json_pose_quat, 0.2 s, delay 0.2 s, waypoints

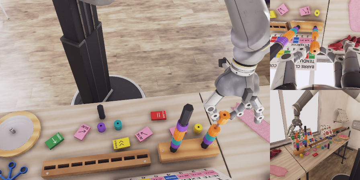R 704 -298 302, 11 -17 -98, 83 55 0, 31, tips 0 -29 176, 30 97 176, 0 25 178, -30 95 176. Base. Camera 608 -735 896, -27 53 -80, 89 46 0
{"arm": {"position": [0.704, -0.298, 0.302], "rotation": [0.091, 0.471, 0.876, -0.050], "gripper": 0.031, "thumb": [0.000, -0.029, 0.176], "index": [0.030, 0.097, 0.176], "middle": [0.000, 0.025, 0.178], "ring": [-0.030, 0.095, 0.176]}, "base": [0.000, 0.000, 0.000]}

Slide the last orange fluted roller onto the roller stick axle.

{"arm": {"position": [0.704, -0.298, 0.246], "rotation": [0.091, 0.471, 0.876, -0.047], "gripper": 0.016, "thumb": [0.000, -0.019, 0.173], "middle": [0.000, 0.009, 0.173], "ring": [-0.030, 0.094, 0.176]}, "base": [0.001, 0.000, 0.000]}
